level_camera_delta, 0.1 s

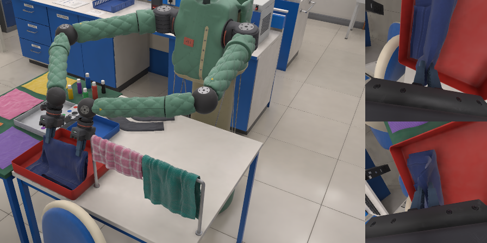R -568 1106 1457, -19 92 -34, 45 39 80, 9. L -411 1106 1370, -19 92 -34, 45 39 80, 8. Base. Camera 1242, 2 56 83, 100 -4 0

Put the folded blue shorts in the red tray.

R507512512501500499496 L507512512501500499496 B500500500
